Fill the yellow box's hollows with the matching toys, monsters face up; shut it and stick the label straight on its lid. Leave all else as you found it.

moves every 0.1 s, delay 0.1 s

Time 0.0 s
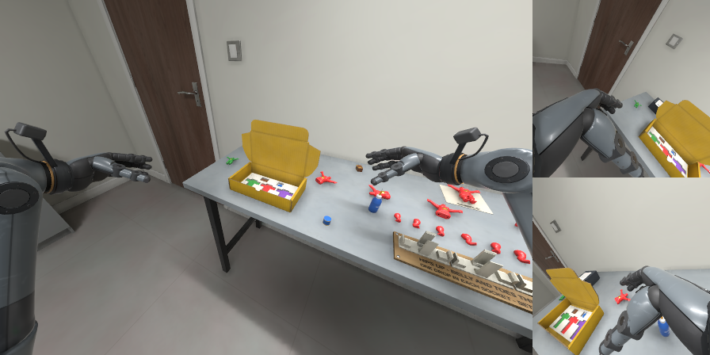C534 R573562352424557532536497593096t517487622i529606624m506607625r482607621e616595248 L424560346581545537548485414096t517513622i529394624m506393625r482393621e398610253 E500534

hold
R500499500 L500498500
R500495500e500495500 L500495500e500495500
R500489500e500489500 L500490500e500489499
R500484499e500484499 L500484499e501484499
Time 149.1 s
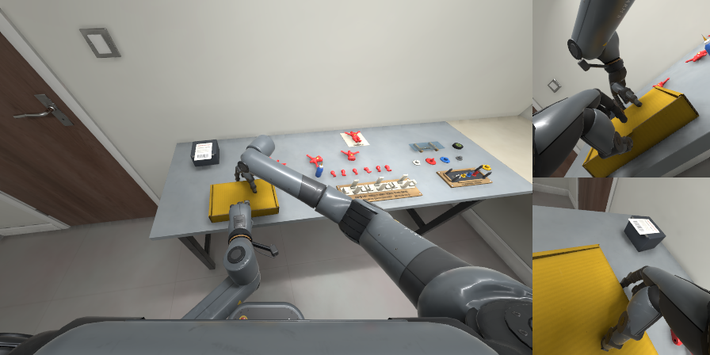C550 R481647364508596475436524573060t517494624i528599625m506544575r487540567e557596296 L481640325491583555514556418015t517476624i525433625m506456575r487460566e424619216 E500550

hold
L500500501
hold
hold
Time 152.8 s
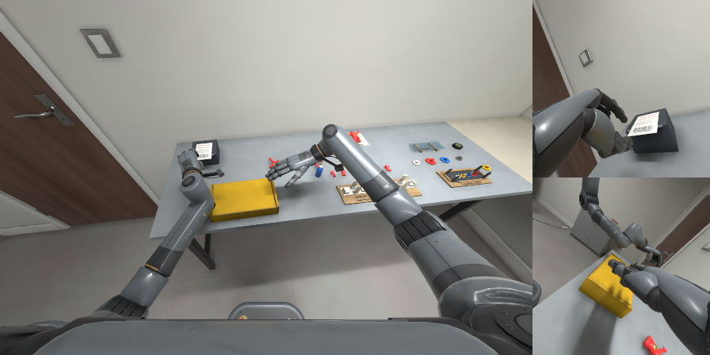C550 R525637361476597495404475486033t571594578i533640600m506647607r479633607e587595287 L429630383488573567551562441014t517475624i525433625m506456575r487460566e422620250 E500550

Rt493504498 L499501501i500499500
L498508506500500499500
L496515512499500499500
L495519516498500500500
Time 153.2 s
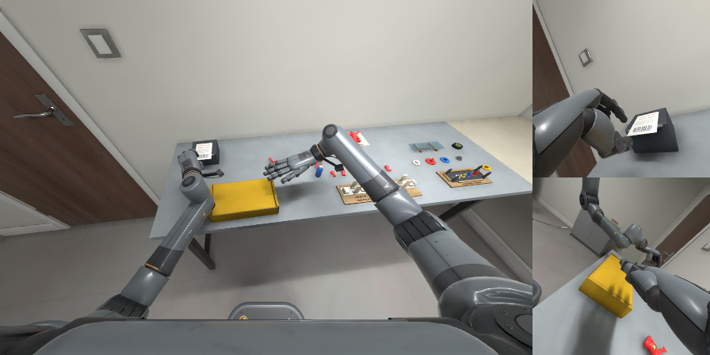C550 R525637361476597495404475486029t559603574i533643597m506653602r478644598e587595287 L428631384488574567552562441014t517475624i525432625m506456575r487460566e422620251 E500550

L495520517498501500500
L495517516
L496511515499501500500
L497505514
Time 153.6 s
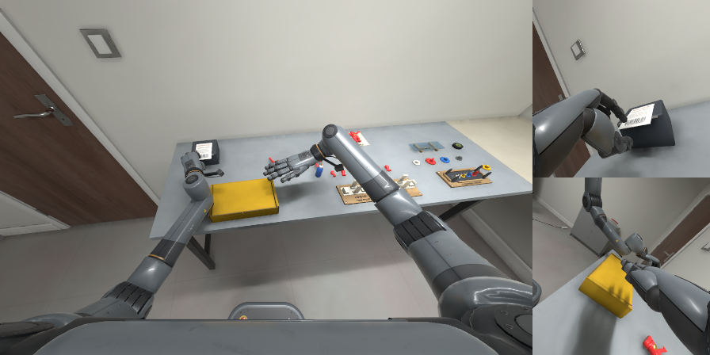C550 R525637361476597495404475486028t558603574i533643597m506653602r478644597e587595287 L426639391489575565551560439014t517475624i525432625m506456575r487460566e424618257 E500550

L497502513
L498500513
L498500512
hold
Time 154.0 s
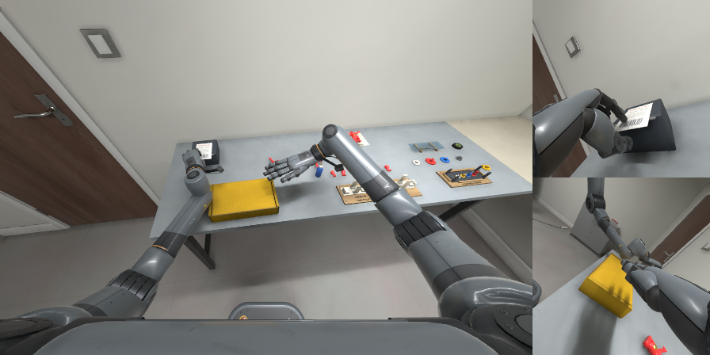C550 R525637361476597495404476486028t558603574i533643597m506653602r478644597e587595287 L425641397489575565551560438014t517475624i525432625m506456575r487460566e424617263 E500550

L499499502
hold
hold
hold
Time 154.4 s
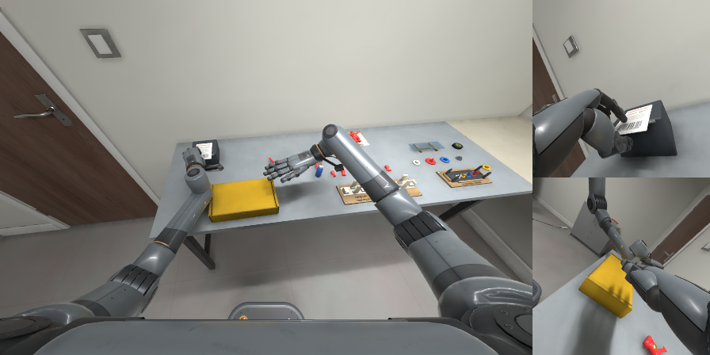C550 R525637361476597495404475486028t558603574i533643597m506653602r478644597e587595287 L425641399489575565551560438014t517475624i525432625m506456575r487460566e425616265 E500550

L500500501t500495500i500505500
L500500503
L500500502t500495500i500505500
Lt500495500i500506500
Lt500495500i500505500
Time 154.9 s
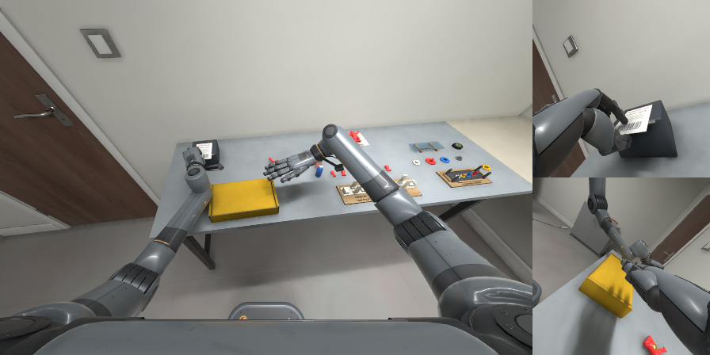C550 R525637361476597495404475486028t558603574i533643597m506653602r478644597e587595287 L425641399489575565551560438007t517470624i525436625m506456575r487460566e425616266 E500550

Lt500495500i500506500
Lt500495500i500500499
Lt500494499
L499501501t500497499i500505499
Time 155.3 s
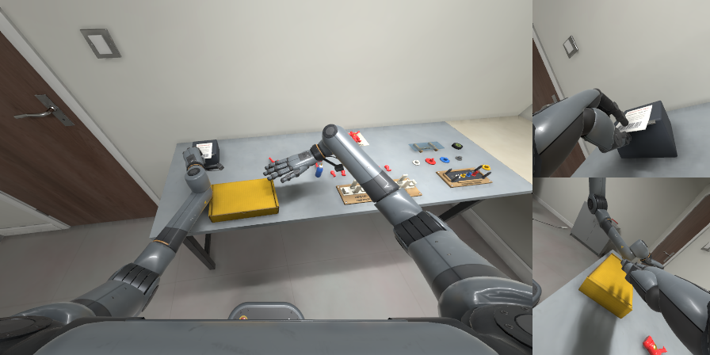C550 R525637361476597495404475486028t558603574i533643597m506653602r478644597e587595287 L425641399489575565551560438002t517466624i525440625m506456575r487460566e425616266 E500550

Lt500495498i499510498m500500498r500500499
Lt501493498i499513497m500500497r500500497
Lt500494498i499509497
Lm500500497r500500497
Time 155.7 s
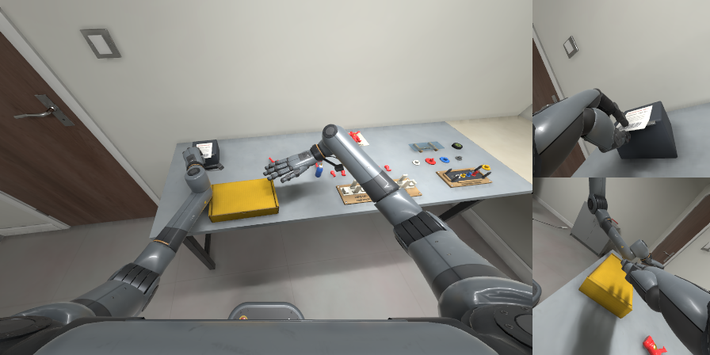C550 R525637361476597495404475486028t558603574i533643597m506653602r478644597e587595287 L425640400489575565551560439000t517464623i524442625m506456574r487460565e425616266 E500550

L499501500m500500497r500500497
L499493499t500497499m500500497r500499498
L500482497t500497499m500500497r500499498
L500468494t500497499i500506498m500500497r500499498e494500495
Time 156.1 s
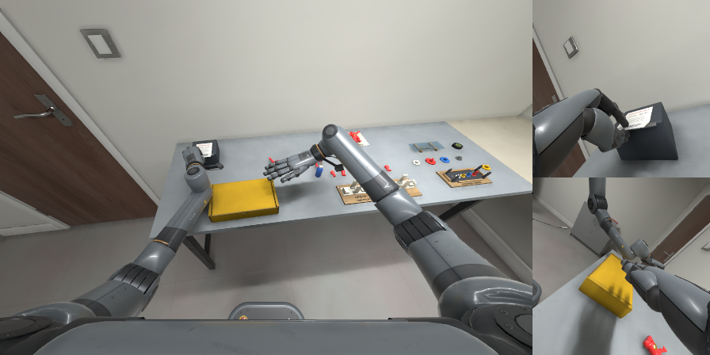C550 R525637361476597495404475486028t558603574i533643597m506653602r478644597e587595287 L425639399489575565551560439000t517461622i524445624m506456570r487460562e425616265 E500550

L502458491t501496499m500500497r500499498e492499496
L506454489t500499500i500501500m500500497r500499498e495500496
L511455486501499500500i500499500m500500499e498502495
L519459481502499500500i500501500e502504493
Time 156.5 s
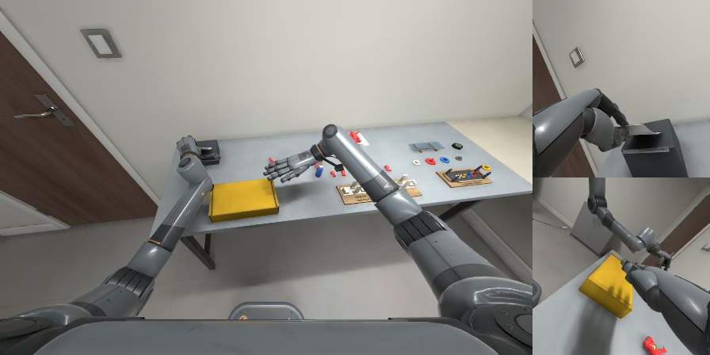C550 R525636361476597495404475486028t558603574i533643597m506653602r478644597e587595287 L426623396490576565551560438000t517460622i524448623m506456566r487458559e423616264 E500550

L527466475503499500500t501498499e507506490
L533472471503499500500t501497499i500503499e511507487
L536479469503499499500t501496499i500504498m500500499r500500499e513508485
L538488467503499499500t501495499i500505498m500499498e515509483
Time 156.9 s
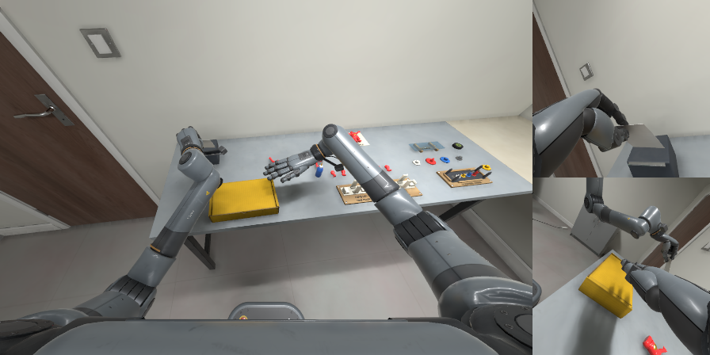C550 R525636361476597495404475486028t558603574i533643597m506653602r478644597e587595287 L437608386489573567552562441000t517460622i524448624m506456566r487458559e425618259 E500550

L539496466503499500500t501494498i500506497r500499498e515509480
L540500466503499500500i500506498e515508479
L541503466503500500500m500500499e514507479
L541508466503500499500e505504483
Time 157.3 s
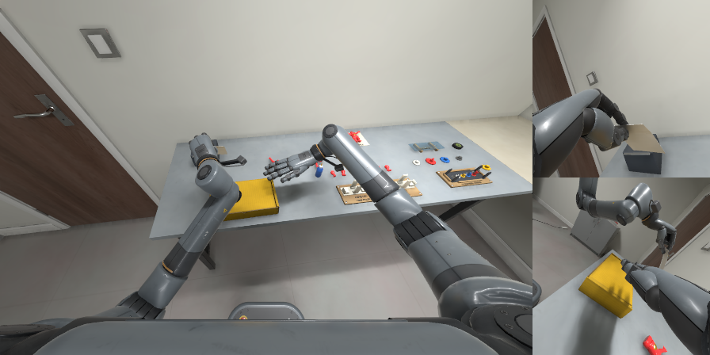C550 R525637361476597495404475486028t558603574i533643597m506653602r478644597e587595287 L453604371489570570553564445000t517459622i524448623m506455564r486457557e431622251 E500550

L540514466503499499500e498502487
L537521468503499500500e500502486
L535525470503500500500
R498503500 L530527475503500499500
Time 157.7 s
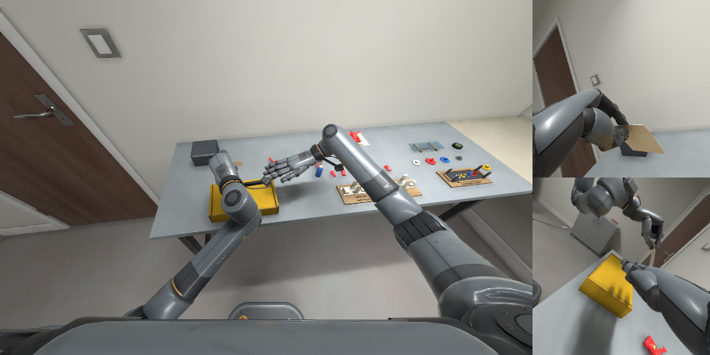C550 R525636361476597495404475486028t558603574i533643597m506653602r478644597e587595287 L471611355488567574554566449000t517460622i524449623m506455563r486457556e433624242 E500550

R496507499 L523526481
R493510499 L513527488501500500500t501496499i499504498
R491511499 L505528492t501499500i500501500
R491511500 L502526492t501500500m500501502r500501501
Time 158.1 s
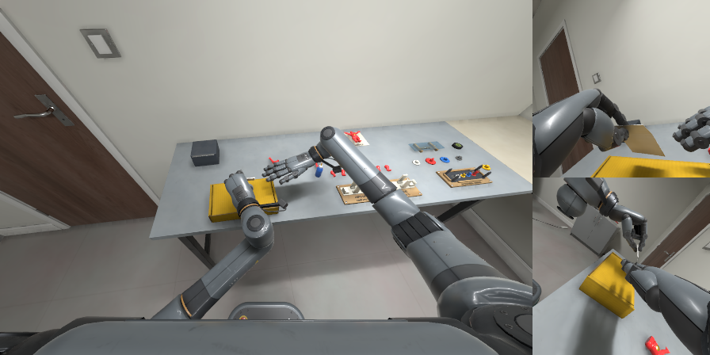C550 R523639361476597495404475486028t558603574i533643597m506653602r478644597e585596287 L479620348488564576555568451000t517460622i524449623m506455563r486457556e434624239 E500550

R492511499 L502521490m500501503r500501502
R493509499 L502517488r500501503e499500488
R494507499 L502514488t501498500m500500502e500500487
R497503500 L502509492
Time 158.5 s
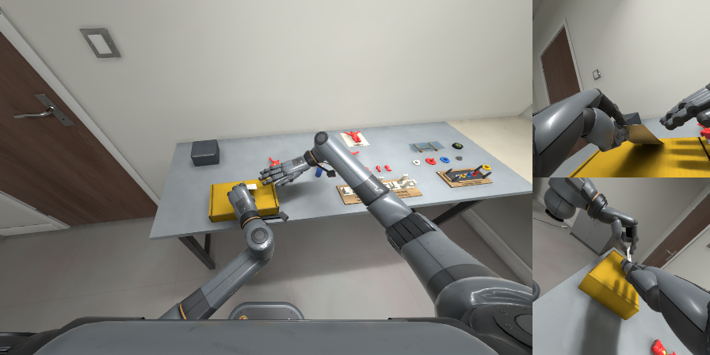C550 R520644360476597495404475486028t558603574i533643597m506653602r478644597e583597287 L480630344488564576555568451000t517461622i524448624m506456566r487458558e433624235 E500550

hold
hold
Lt501498499i500502499
hold
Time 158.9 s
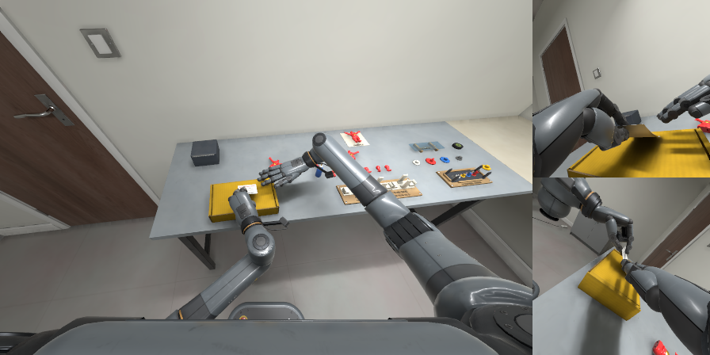C550 R519645361476597495404475486028t558603574i533643597m506653602r478644597e582598287 L480632342488564576555568451000t517460623i524448624m506456567r487458560e433624233 E500550

hold
hold
L495493505
L491486509
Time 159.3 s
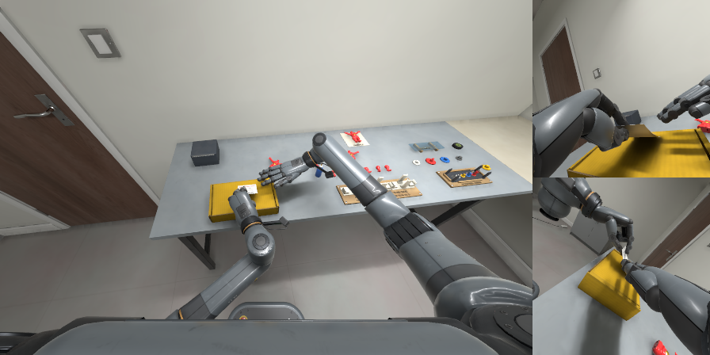C550 R519645361476597495404475486028t558603574i533643597m506653602r478644597e582598287 L480632342488564576555568451000t517460622i524448624m506456567r487458560e433624233 E500550

L489485509500499500500
L489489506
L492498500
L496507494
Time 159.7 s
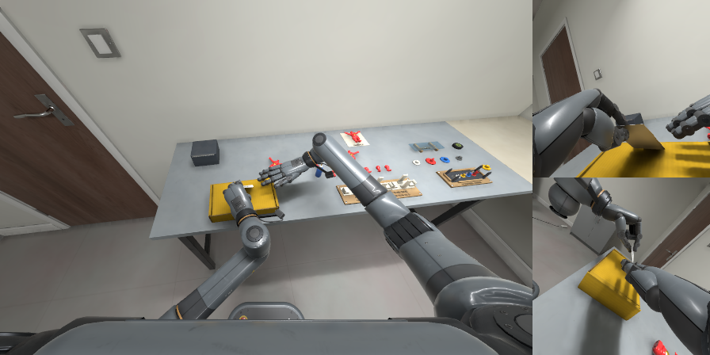C550 R519645361476597495404475486028t558603574i533643597m506653602r478644597e582598287 L476627345488565575556567451000t517460622i524448624m506456567r487458560e433624234 E500550

L499513491
L501514491
L501510494
hold
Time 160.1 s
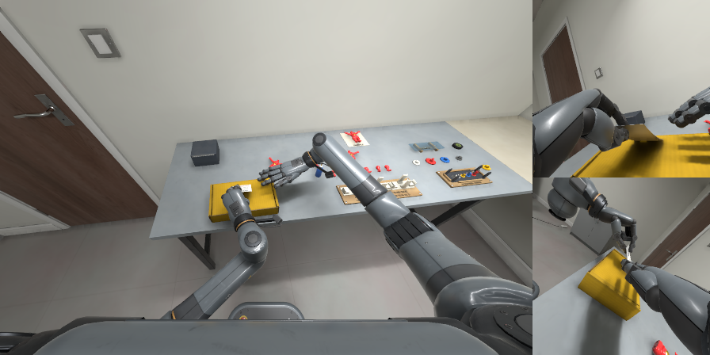C550 R519645361476597495404475486028t558603574i533643597m506653602r478644597e582598287 L475631342488564575555568451000t517460622i524448624m506456567r487458560e431623231 E500550

hold
hold
hold
L501505499500499499500
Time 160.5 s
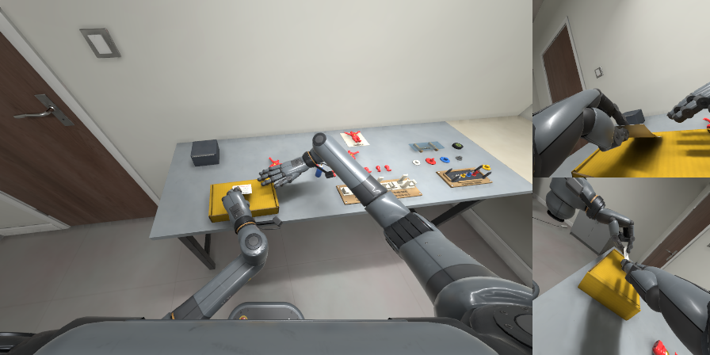C550 R519645361476597495404475486028t558603574i533643597m506653602r478644597e582598287 L475632341488564575555568451000t517460622i524448624m506456567r487458560e431623231 E500550

R498500500 L501511498500498498500
R488502499 L500514498
R478503498 L500514498
R471503497501500501500 L500514498
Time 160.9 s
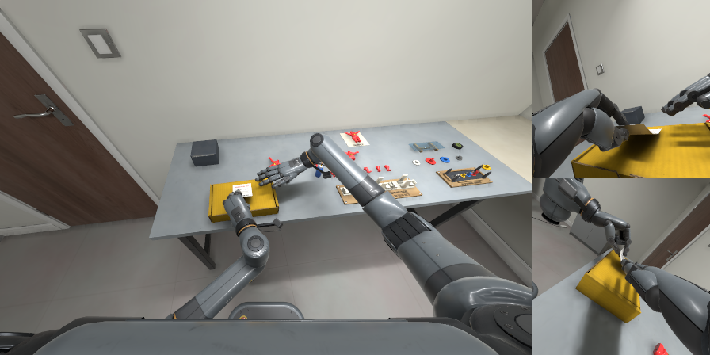C550 R516645360476597495404475486028t558603574i533643597m506653602r478644597e581598287 L475637341487565575557567453000t517460622i524448624m506456567r487458560e431623231 E500550

R470504498 L500513499
R473509497 L500508499
R479514498
R487519499
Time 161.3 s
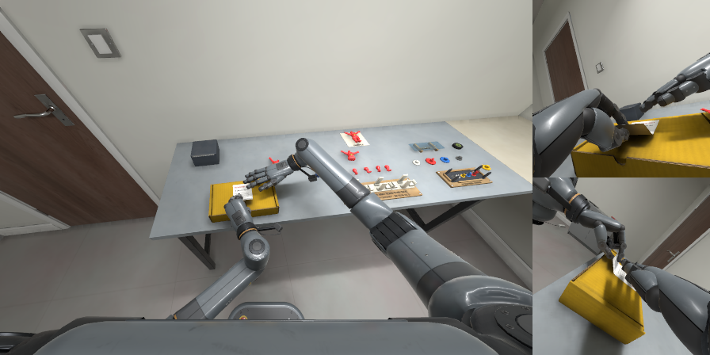C550 R504648359475597496404475486028t558603574i533643597m506653602r478644597e575600288 L476641340487564575557567453000t517460622i524448624m506456567r487458560e431623231 E500550

R493521500 L500500500
R499519500
R502516500
R503515500
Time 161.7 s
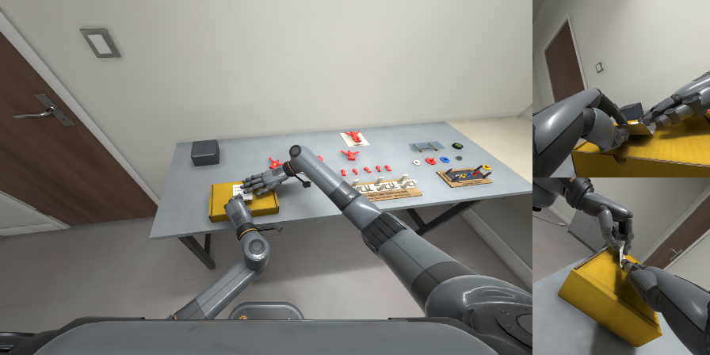C550 R501656359475597496404474486029t558603574i533643596m506654600r478644597e571601289 L476641340487565575557567452000t517460622i524448624m506456567r487458560e431623231 E500550

R503516499
R502513499r500498502
R502510499500500497500i499496505 Lt501496499i500503499
Ri499495506r500496505 Lt501497500i500502500
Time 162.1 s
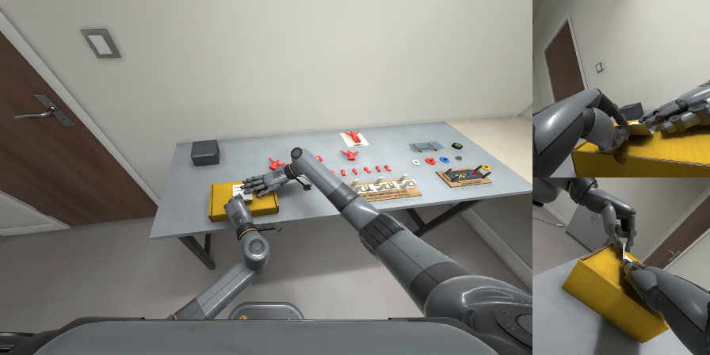C550 R501659360471596496405471486032t558603574i534647592m506658595r478648592e569602289 L475641341487565575557567453000t517461623i524448624m506456567r487458560e431623231 E500550

R502508499i499494506m500495507 Lt501496499
Ri499494507m500494508r501495506 Lt501497499i500502499
Ri499494506m500491510r501494507 L499499500t500499499i500501499
Ri499495505m500490511r501494507 L499497500t500501500i500499500
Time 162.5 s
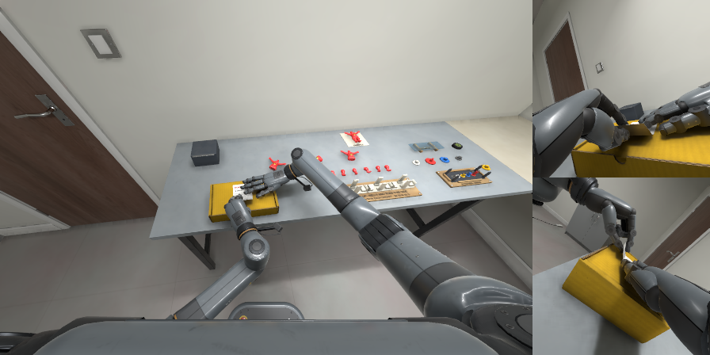C550 R501659360470595497406470486032t558603574i534646592m506657596r478647593e569602289 L475641341487564575557567453000t517461623i524448624m506456567r487458560e431623231 E500550

Ri499495506r501494507 L498496500t500501500i500498500
Ri499495506r501494507 L498496500t500501499i500497500
Ri499494507r501494507 L498496500t500500499i500497500
Ri499494507m500491510r501493508 L498496500t500503499i501493500m500500501r500500501
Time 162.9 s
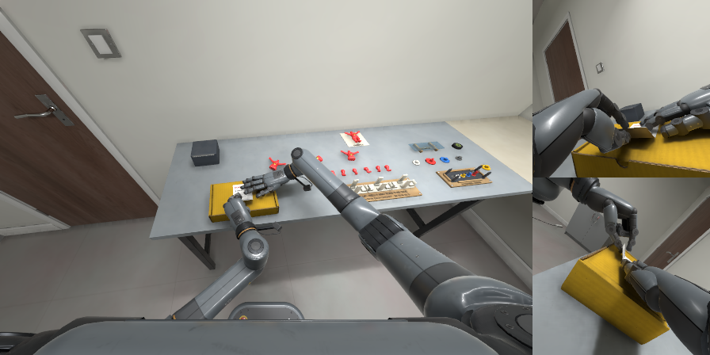C550 R501659360470595497406470485031t558603574i534645593m506656597r478646594e569602289 L475640341487565575557567452000t517467624i524447624m506456567r487458560e431623231 E500550

Ri499494508 L498496499t500507499i501489501m500500504r500501504
Ri499493508m500490511r501493508 L498496498t500507499i501490501m500500505r500501505
Ri499493508r501492509 L502496492t501505499m500500505r500501505
Ri499492509m500490511 L505496486m500500504
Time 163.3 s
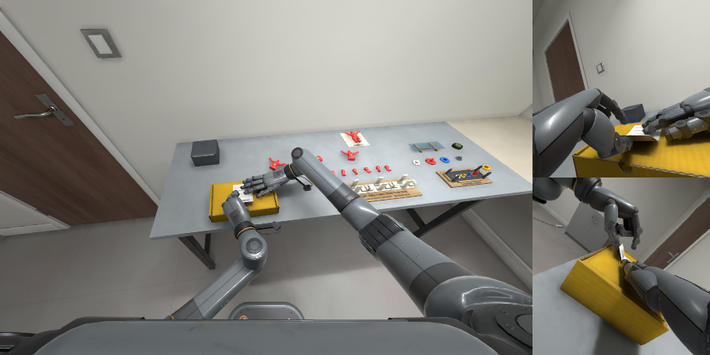C550 R501659360469595497406469485030t558603574i534644594m506655598r478645595e570602289 L474639340487564575557567453014t516477623i525436625m506456571r487459564e430623230 E500550

Rm500489511 L507496482i500499500r500500502
Ri499492509m500489512r501492508 L507496482t499497499r500500501
Ri499492509m500489512r501492508 L504497487t499495499m500500501
Rm500489512 Lt499494499
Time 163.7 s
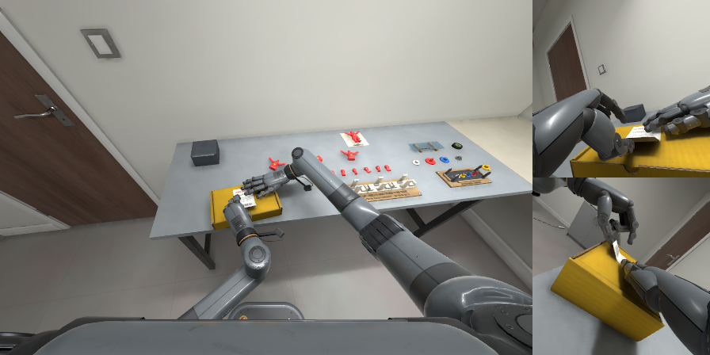C550 R501658359469595497407469483029t558603574i533643596m506655599r478643598e570602289 L476638334487564576557567453018t518480624i525434625m506456574r487460566e430623227 E500550

Rm500488513 L501498497t499493499
Lt498493499
Ri499493508
Rm500487513r501496505 Lt498494499
